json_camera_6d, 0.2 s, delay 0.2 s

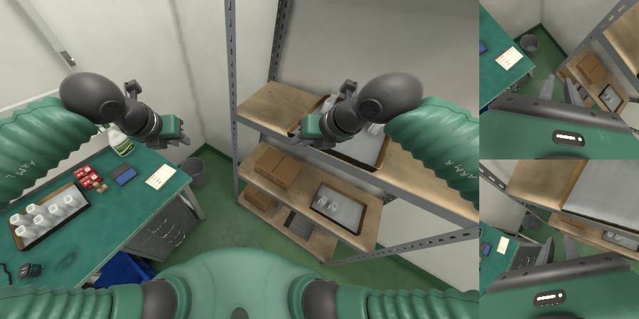R 186 -56 493, -12 13 98, 99 9 11, 25. L -180 -56 493, 13 13 98, 99 -8 -12, 25. Base. Head 0 52. Camera 1545, 0 -62 -79
{"right": {"position": [0.186, -0.056, 0.493], "rotation": [0.070, -0.988, 0.138, 0.991, 0.085, 0.105], "gripper": 0.025}, "left": {"position": [-0.180, -0.056, 0.493], "rotation": [-0.066, -0.989, 0.136, 0.990, -0.082, -0.115], "gripper": 0.025}, "base": [0.000, 0.000, 0.000], "head": [0.000, 0.909]}

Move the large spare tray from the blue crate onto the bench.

{"right": {"position": [0.189, -0.057, 0.495], "rotation": [0.070, -0.988, 0.139, 0.991, 0.086, 0.107], "gripper": 0.025}, "left": {"position": [-0.178, -0.057, 0.495], "rotation": [-0.066, -0.988, 0.139, 0.990, -0.082, -0.113], "gripper": 0.025}, "base": [-0.015, 0.015, 0.099], "head": [0.000, 0.909]}
